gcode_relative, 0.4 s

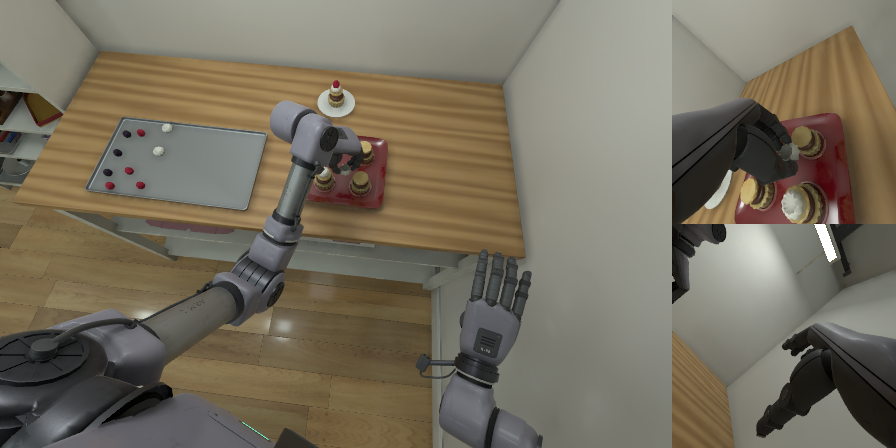R 416 -173 1003, 90 -3 -43, 42 30 86, 96, tips 15 -12 123, 26 105 124, 5 106 125, -16 106 122, -40 102 103. L 573 190 903, 1 0 -100, -77 63 0, 24, tips 15 -28 125, 22 -67 125, 5 -65 126, -11 -41 61, -27 -39 55. Base. Camera 209 26 1524, 32 17 -93, 46 -89 0

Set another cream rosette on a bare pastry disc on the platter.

T2 G91 G1 X14.5 Y-35.8 Z-1.7 A0.1 B0.1 C-9.5 S8.7
